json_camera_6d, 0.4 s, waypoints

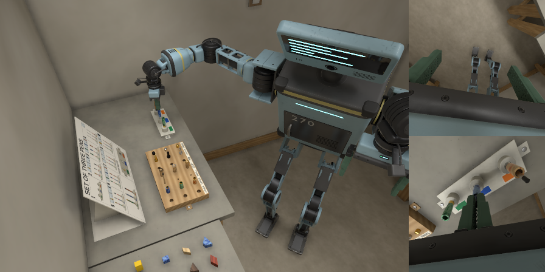R -235 -150 1448, 2 73 68, -1 -68 73, 4. L 408 110 712, 2 73 69, -85 -35 39, 110. Base. Camera 988, -2 -73 -68
{"right": {"position": [-0.235, -0.150, 1.448], "rotation": [-1.000, 0.023, 0.010, -0.008, -0.683, 0.730], "gripper": 0.004}, "left": {"position": [0.408, 0.110, 0.712], "rotation": [-0.526, 0.590, -0.612, -0.851, -0.348, 0.394], "gripper": 0.110}, "base": [0.000, 0.000, 0.000]}

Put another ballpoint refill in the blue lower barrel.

{"right": {"position": [-0.235, -0.150, 1.448], "rotation": [-1.000, 0.023, 0.011, -0.008, -0.683, 0.730], "gripper": 0.021}, "left": {"position": [0.408, 0.110, 0.712], "rotation": [-0.526, 0.590, -0.612, -0.851, -0.348, 0.394], "gripper": 0.110}, "base": [0.000, 0.000, 0.000]}
